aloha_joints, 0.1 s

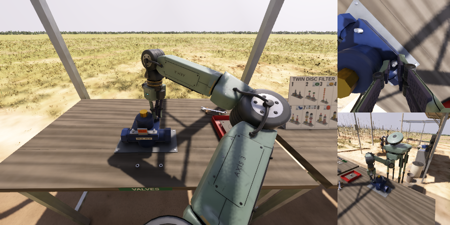R joints 48 116 -75 96 -60 100 10, 689 58 137, -3 3 -100, 70 -71 -4, 15. Torso joints 558. Base. Camera 244 -1 464, 81 -1 -58, -1 -100 0
[0.839, 2.020, -1.311, 1.677, -1.043, 1.750, 0.169, 0.12, 0.558, 0.000, 0.000, 0.000]

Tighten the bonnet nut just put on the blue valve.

[0.838, 2.010, -1.301, 1.681, -1.054, 1.757, 0.110, 0.12, 0.558, 0.000, 0.000, 0.000]
